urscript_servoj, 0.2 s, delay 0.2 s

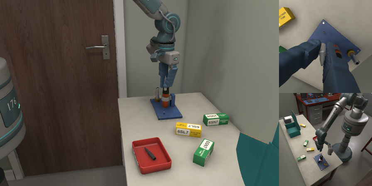R joints -6 64 68 0 48 -9, 719 75 152, 1 0 -100, -26 97 0, 11. Torso joints 356. Camera 422 -656 478, 22 88 -42, 97 -25 -1
servoj([-0.1090, 1.1157, 1.1876, -0.0027, 0.8293, -0.1496])
rq_move(225)
set_torso([0.356])

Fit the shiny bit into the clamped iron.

servoj([-0.1348, 1.0203, 1.1426, -0.0008, 0.9742, -0.2937])
rq_move(255)
